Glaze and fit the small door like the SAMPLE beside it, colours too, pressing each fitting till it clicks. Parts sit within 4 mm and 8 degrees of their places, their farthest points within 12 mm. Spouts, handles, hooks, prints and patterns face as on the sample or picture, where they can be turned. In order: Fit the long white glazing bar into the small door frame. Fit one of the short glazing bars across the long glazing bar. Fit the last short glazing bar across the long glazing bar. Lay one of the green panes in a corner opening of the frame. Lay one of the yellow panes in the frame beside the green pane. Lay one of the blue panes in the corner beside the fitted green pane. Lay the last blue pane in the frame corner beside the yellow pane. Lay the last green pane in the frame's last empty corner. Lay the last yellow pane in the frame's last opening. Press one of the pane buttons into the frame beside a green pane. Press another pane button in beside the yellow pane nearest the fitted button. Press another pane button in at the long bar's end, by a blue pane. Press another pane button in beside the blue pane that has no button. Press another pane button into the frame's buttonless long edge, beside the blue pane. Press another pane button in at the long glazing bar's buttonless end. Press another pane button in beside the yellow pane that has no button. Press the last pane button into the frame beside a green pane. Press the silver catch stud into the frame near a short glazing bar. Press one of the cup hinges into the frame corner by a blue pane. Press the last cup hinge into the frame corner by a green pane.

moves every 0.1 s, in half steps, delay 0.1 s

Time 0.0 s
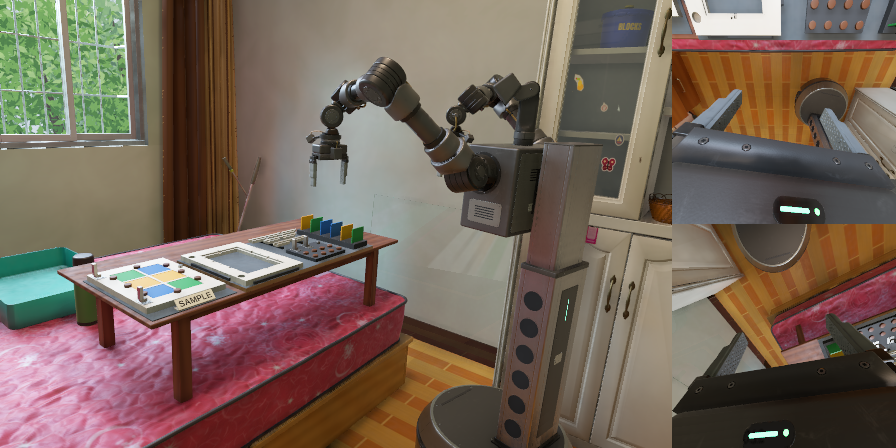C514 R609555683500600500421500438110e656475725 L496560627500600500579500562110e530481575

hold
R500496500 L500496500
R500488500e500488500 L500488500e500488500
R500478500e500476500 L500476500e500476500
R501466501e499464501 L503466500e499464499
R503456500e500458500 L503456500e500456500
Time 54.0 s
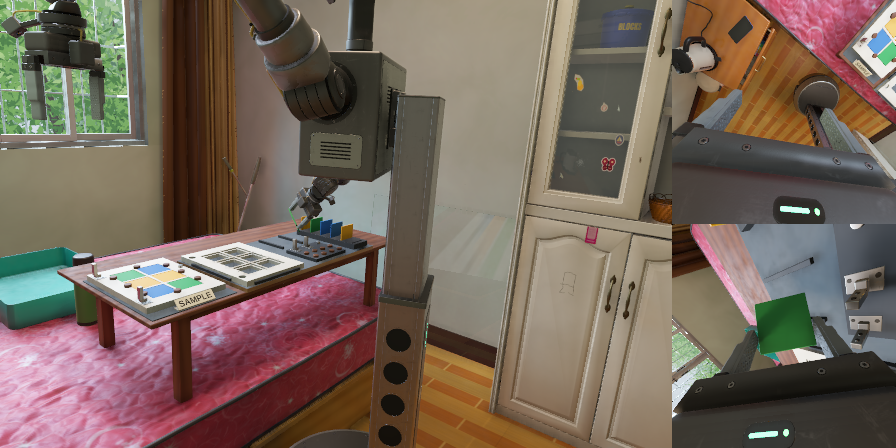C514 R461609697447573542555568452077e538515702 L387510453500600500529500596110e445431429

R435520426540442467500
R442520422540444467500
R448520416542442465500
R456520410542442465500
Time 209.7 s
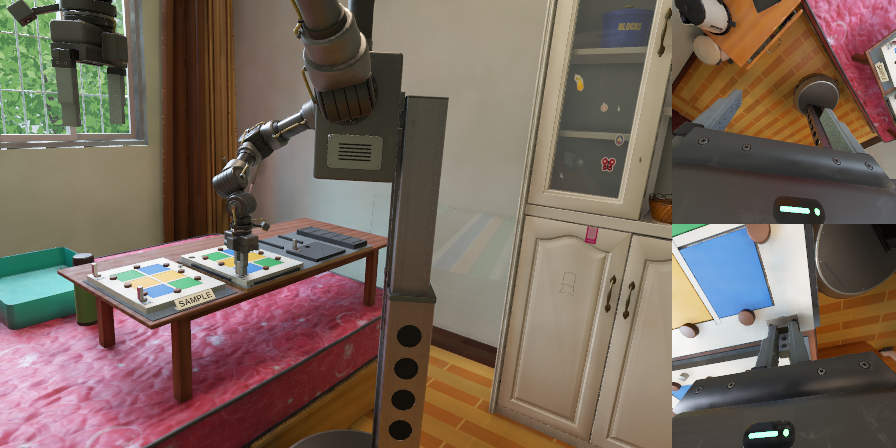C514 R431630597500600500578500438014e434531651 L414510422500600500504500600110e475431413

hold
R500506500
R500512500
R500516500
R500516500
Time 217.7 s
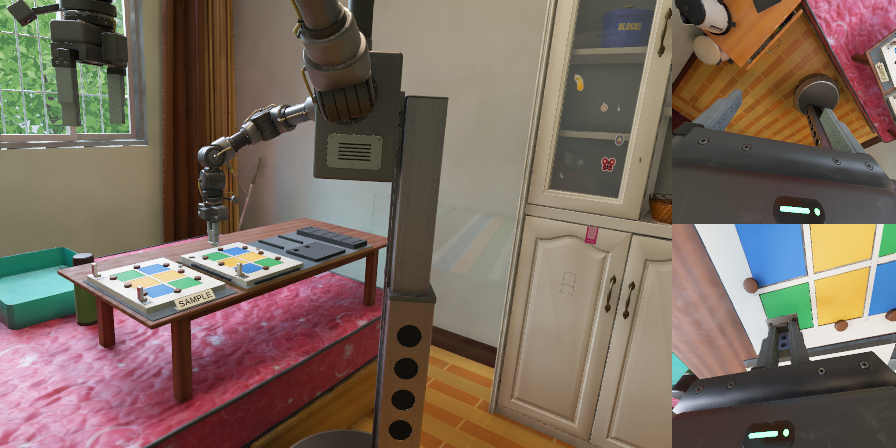C514 R391619643500600500578499438014e435516663 L414510422500600500504500600110e475431413

R439520471
R469532486
R490528499
hold
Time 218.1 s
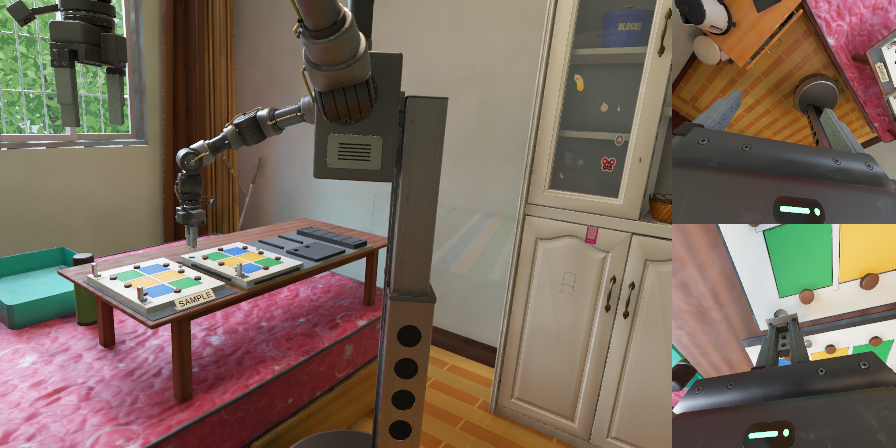C514 R380623637500600500578500438014e429520650 L413510422500600500504500600110e475431413

hold
hold
hold
hold
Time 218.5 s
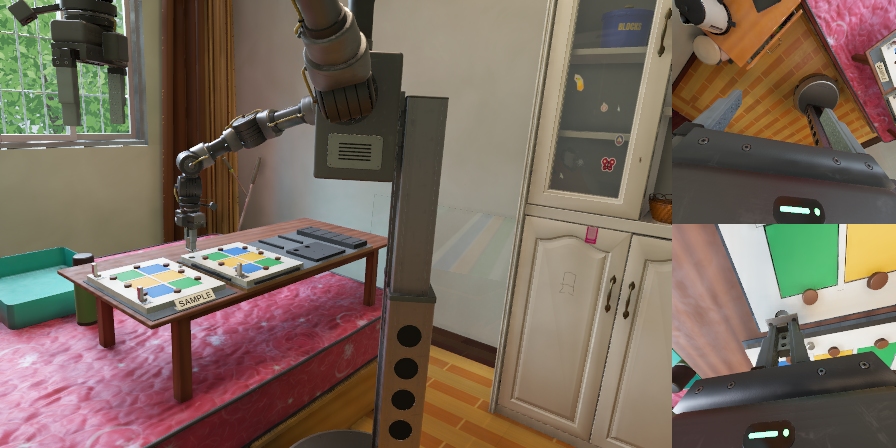C514 R379624638500600500578500438014e429521651 L414510422500600500504500600110e475431413

hold
R501500501
hold
hold
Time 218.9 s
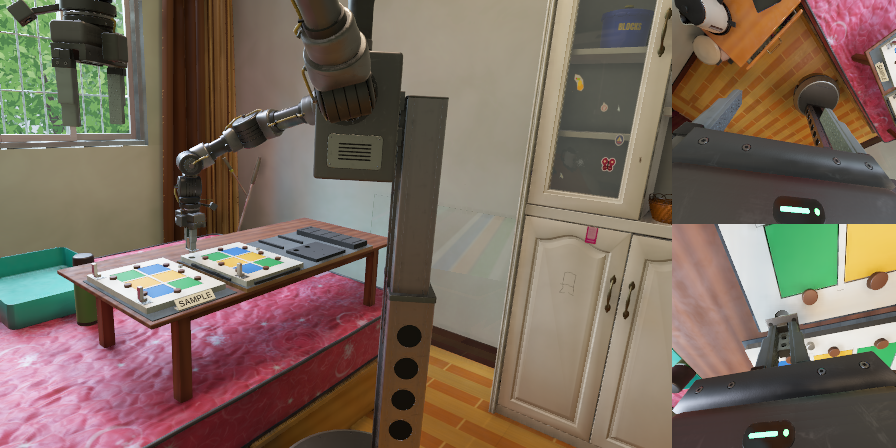C514 R380624638500600500578500438014e429521651 L414510422500600500504500600110e475431413

hold
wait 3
R500508500
R499518501
R499522499
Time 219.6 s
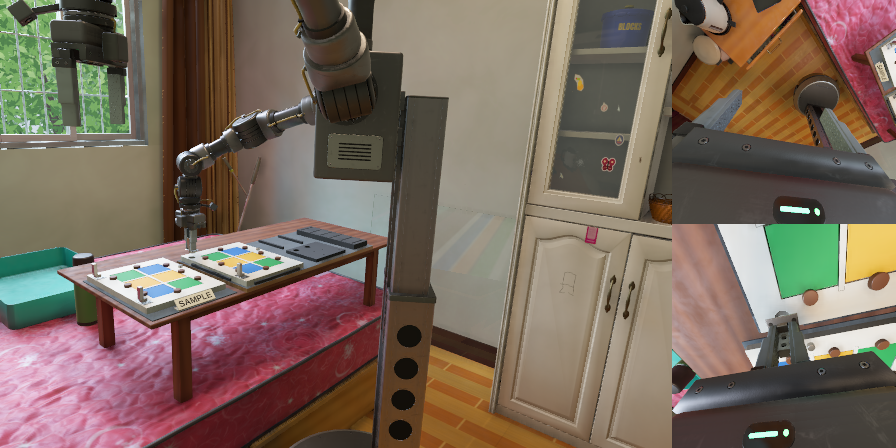C514 R380626638500600500578500438014e429522650 L414510422500600500504500600110e475431413

R497520500
R499516499
R501514501
hold
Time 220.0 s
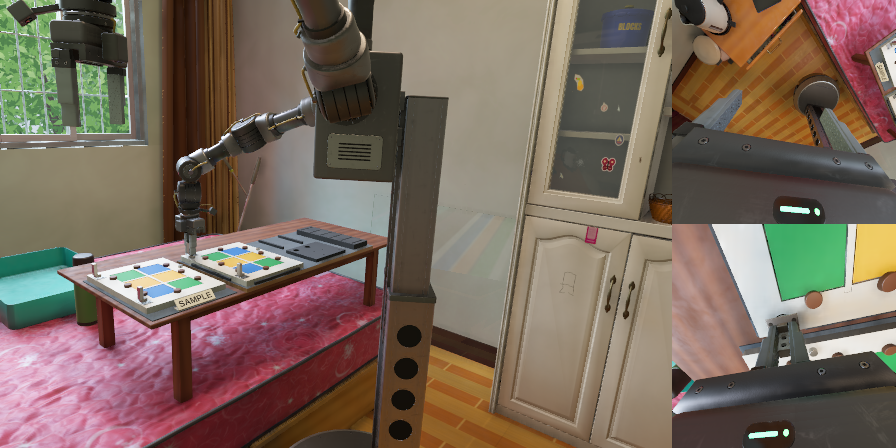C514 R379629638500600500578500438014e429524647 L414510422500600500504500600110e475431413

hold
R500500500
hold
hold
R500506500
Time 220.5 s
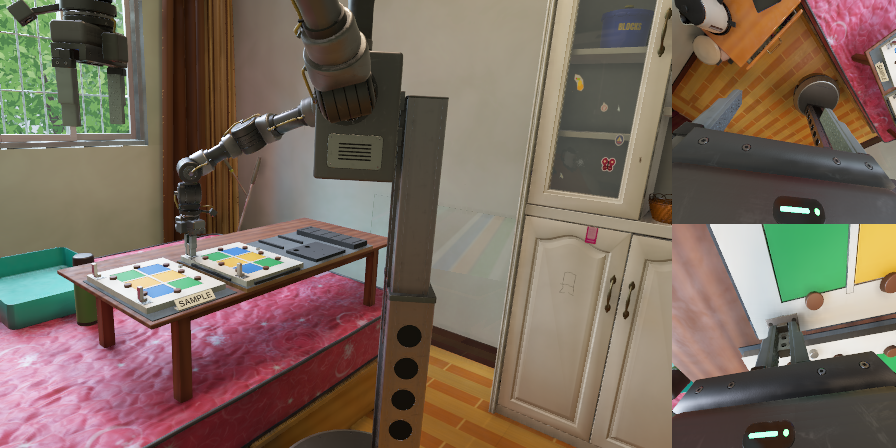C514 R379630638500600500578500438014e429525647 L414510422500600500504500600110e475431413

R500512500
R501516501
R501514501
R501514501
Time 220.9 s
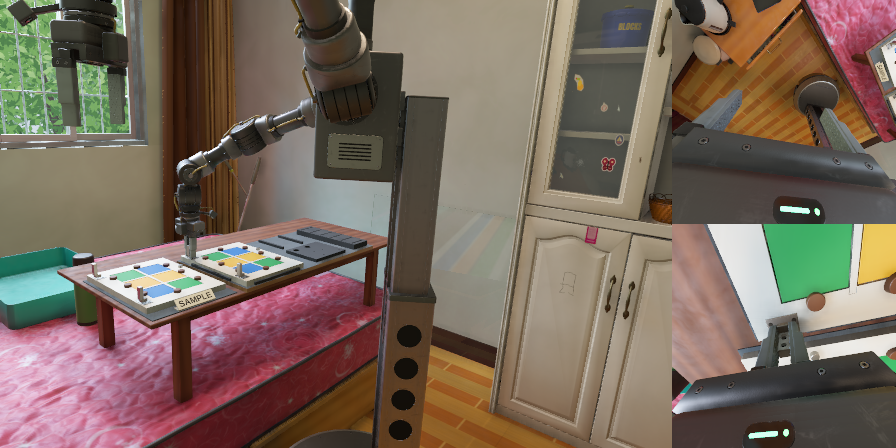C514 R379631638500600500578500438014e429526645 L414510422500600500504500600110e475430413

hold
hold
hold
R501506501500500500514
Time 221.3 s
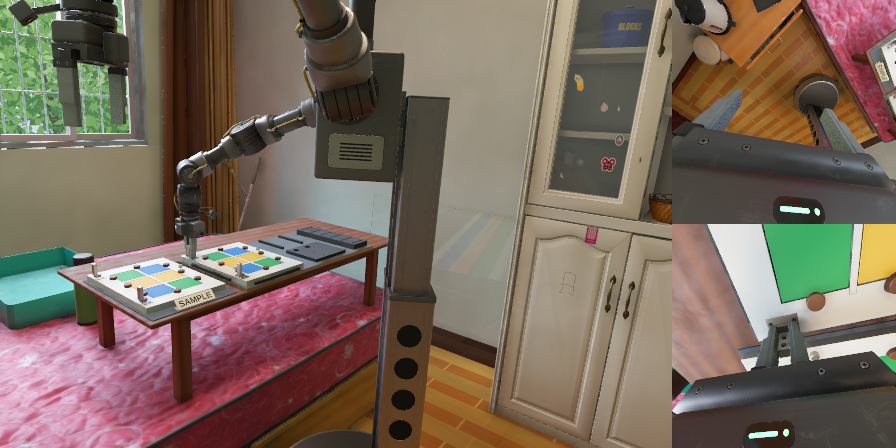C514 R379631638500600500578500438014e429526645 L414510422500600500504500600110e475431413

R501500501
hold
R500496500
hold
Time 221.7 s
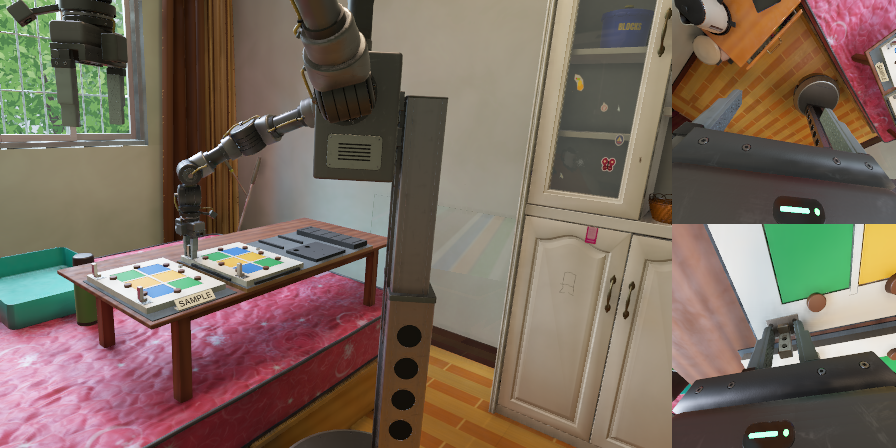C514 R379631638500600500578500438028e429526646 L413510422500600500504500600110e475431413

hold
hold
hold
hold
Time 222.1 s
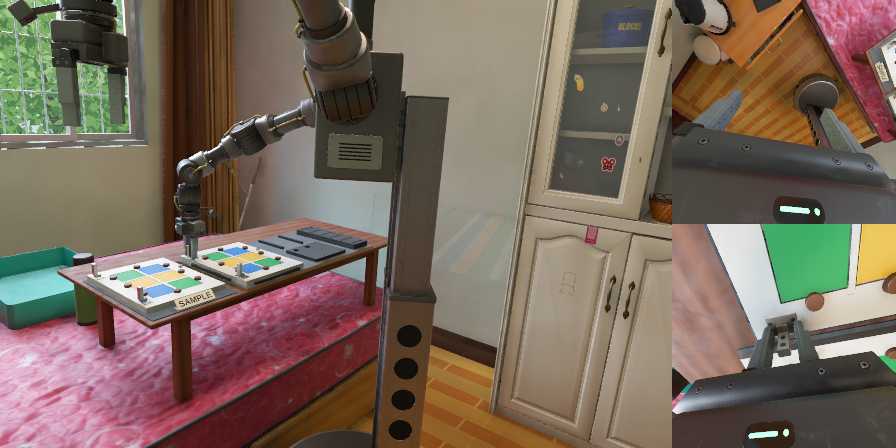C514 R379631638500600500578500438028e429526646 L414510422500600500504500600110e475431413

R501478501
R501450501
R500412500e499436547
R504392501500500500540e502424552
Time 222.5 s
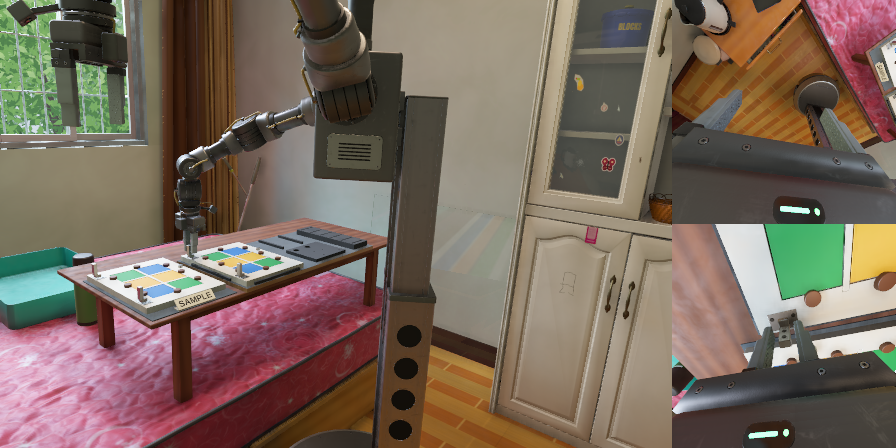C514 R379622638500600500578500438028e429519652 L414510422500600500504500600110e475431413

R520396508500500500540e512428562
R543416519499500499540
R574438533500500497540
R598450542499500499540
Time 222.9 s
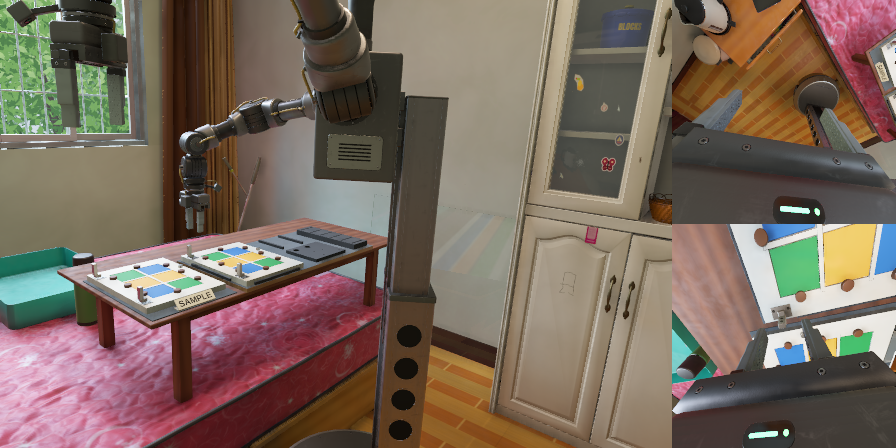C514 R387604641500600500578500438062e435507666 L413510422500600500504500600110e475431413

R614458549499500499540
R618458550499500499535
R618458550
R617458549e599468576
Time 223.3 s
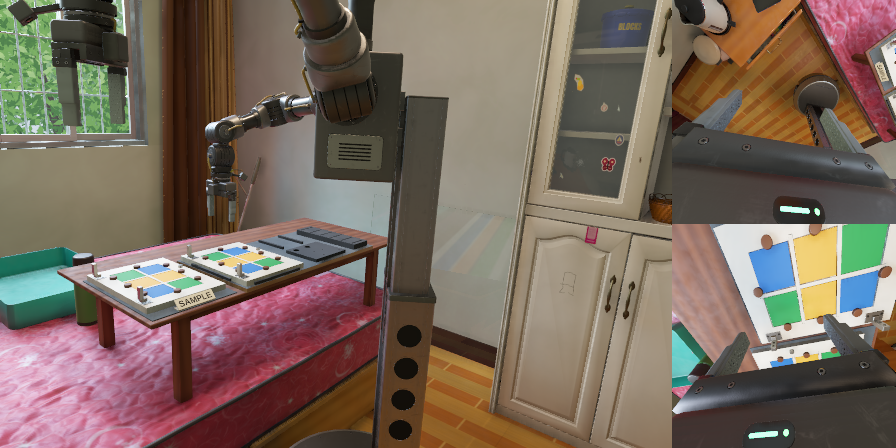C514 R409596651499600500578500438110e453502685 L414510422500600500504500600110e475431413

R617460549
R611462546
R591470538
R563478527
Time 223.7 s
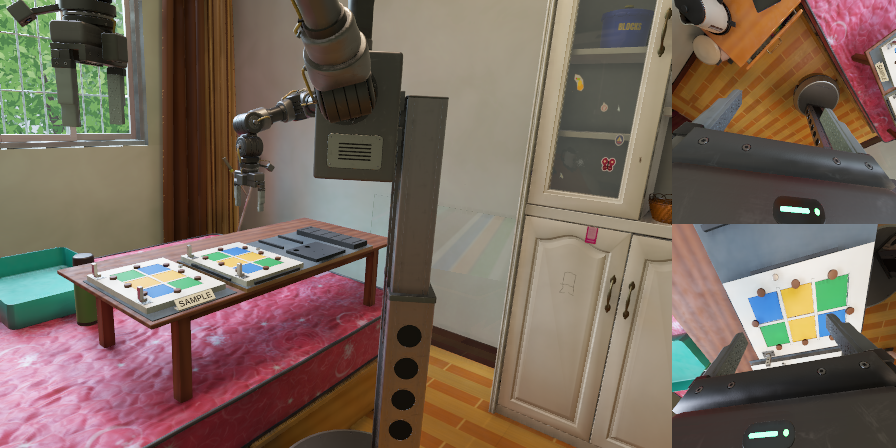C514 R431588660500600500578500438110e473497697 L414510422500600500504500600110e475431413

R533490515
hold
hold
hold
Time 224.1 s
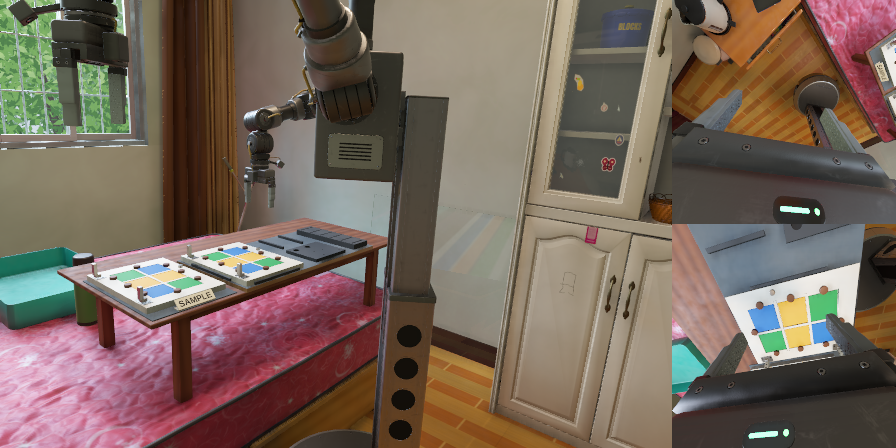C514 R435587662500600500578500438110e477497698 L414510422500600500504500600110e475430413

R501500499
hold
hold
hold
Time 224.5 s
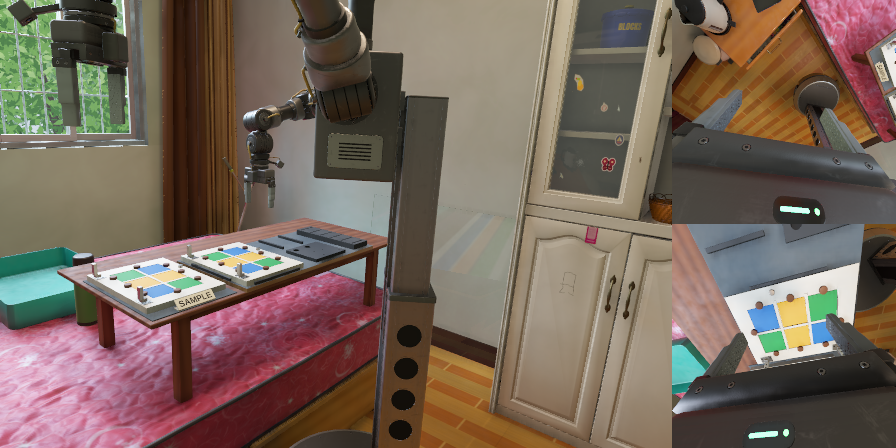C514 R435587661500600500578500438110e477497698 L414510422500600500504500600110e475430413

hold
hold
hold
hold
hold
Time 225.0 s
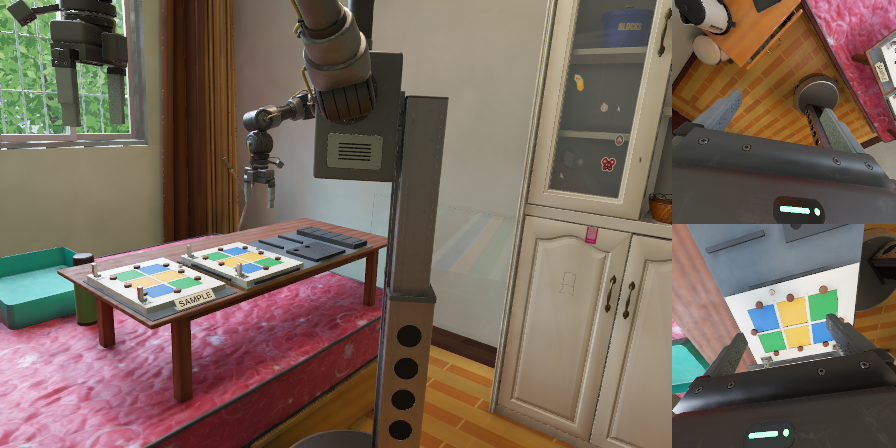C514 R435587661500600500578500438110e477497698 L414510422500600500504500600110e475430413

hold
hold
hold
hold
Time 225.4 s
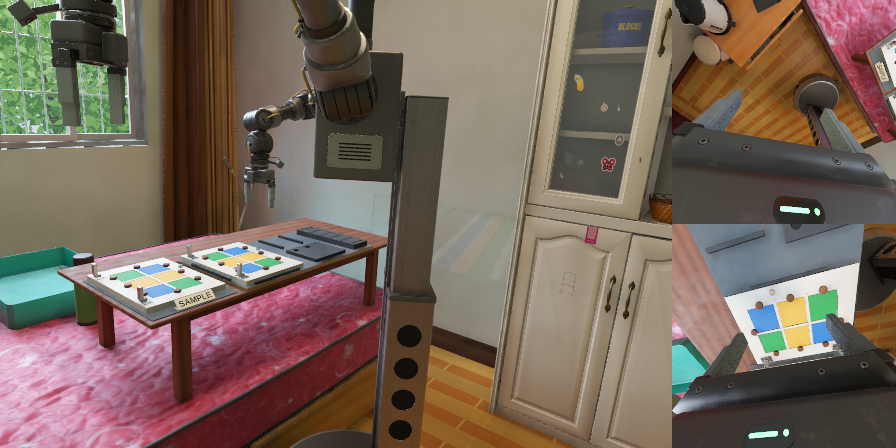C514 R435587661500600500578500438110e477497698 L414510422500600500504500600110e475430413

done
